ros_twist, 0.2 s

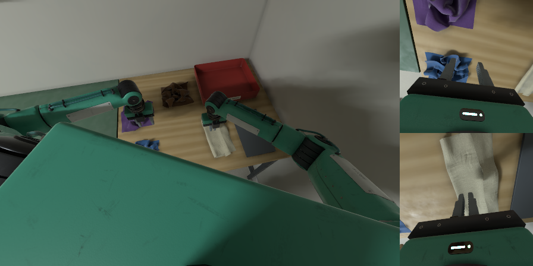R 517 83 71, 1 0 -100, 50 -87 1, 10. L 413 390 130, -1 1 -100, 49 -87 -1, 50. Base. Head 18 62. Camera 116 23 778, 44 14 -88, 31 -95 0

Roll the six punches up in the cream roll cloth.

right_twist: {linear: {x: 0.011, y: -0.014, z: -0.023}, angular: {x: 0.00, y: -0.01, z: 0.09}}
right_gripper: {position: 0.050}
left_twist: {linear: {x: 0.000, y: 0.000, z: 0.000}, angular: {x: 0.00, y: 0.00, z: 0.00}}
left_gripper: {position: 0.050}
cmd_vel: {linear: {x: 0.000, y: 0.000}, angular: {z: 0.00}}
head: {pan: 0.00, tilt: 0.00}
